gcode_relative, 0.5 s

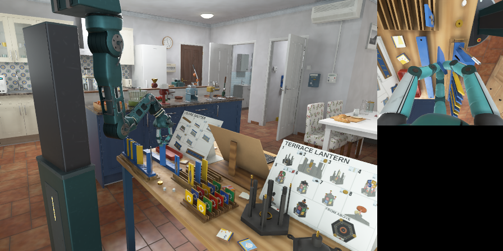R 394 26 185, -1 -2 -100, -73 69 -1, 3, tips 0 -7 152, 13 8 153, -6 4 152. Base. Camera -419 -825 589, 75 62 -25, 64 -77 2

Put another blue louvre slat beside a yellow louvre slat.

G91 G1 X-39.3 Y97.3 Z-1.2 A-0.3 B0.8 C11.7 S0.0
